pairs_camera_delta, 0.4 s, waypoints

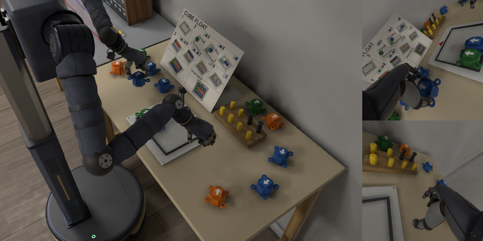R 77 79 1289, 0 68 74, 99 11 -9, 41, tips 15 8 124, 15 85 125, 6 43 74, -10 40 66, -22 39 60. L -186 -199 1505, 0 68 74, -100 2 -2, 34, tips 15 -13 124, 15 -78 125, 6 -45 63, -10 -42 57, -22 -42 52. Camera 1089, 0 -68 -74

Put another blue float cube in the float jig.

R: position x=+116 y=+60 z=-55 rotation rx=+0.1 ry=-0.9 rz=-1.2 grip=+1 thumb thumb_x=+0 thumb_y=+0 thumb_z=+0 index index_x=+0 index_y=-1 index_z=+0 middle middle_x=+0 middle_y=+0 middle_z=+0 ring ring_x=+0 ring_y=+0 ring_z=+0 little little_x=+0 little_y=+0 little_z=+0 | L: position x=+32 y=+97 z=-88 rotation rx=+0.1 ry=+4.1 rz=+4.4 grip=-15 thumb thumb_x=+0 thumb_y=-8 thumb_z=-1 index index_x=+0 index_y=+7 index_z=-1 middle middle_x=+0 middle_y=+0 middle_z=+0 ring ring_x=+0 ring_y=+0 ring_z=+1 little little_x=+1 little_y=+1 little_z=+1
